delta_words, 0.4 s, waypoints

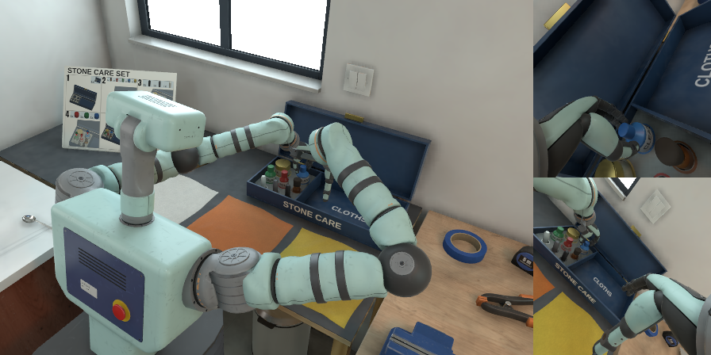R 185 618 842, 0 100 0, 54 0 84, 81, tips 13 -10 103, 18 89 104, 3 90 105. L 139 767 1150, 1 100 3, -79 3 -61, 31, tips 13 -17 104, 17 -61 105, 4 -62 105. Base. Camera 849, 2 57 82, 100 -3 0

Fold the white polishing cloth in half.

R left 2 up 33 near 3 tipaway 0 L left 1 up 35 tipaway 0 open 1t500500500i500500500m500500500
